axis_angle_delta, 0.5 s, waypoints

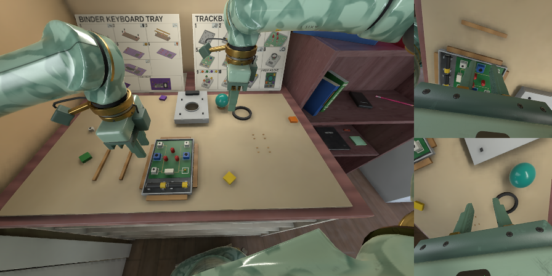R 526 -189 103, 0 1 -100, 94 -35 0, 38. L 451 84 71, -1 0 -100, 98 -20 -1, 28. Base. Head -16 51. Camera 210 -21 364, 60 -17 -78, -27 -96 0

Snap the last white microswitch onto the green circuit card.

right position: 6.6 -9.6 0.0; rotation: 0.00 -0.12 -0.99 6.0
left position: 14.2 4.5 -0.1; rotation: 0.01 -0.01 1.00 6.9
base: 0.0 0.0 0.0
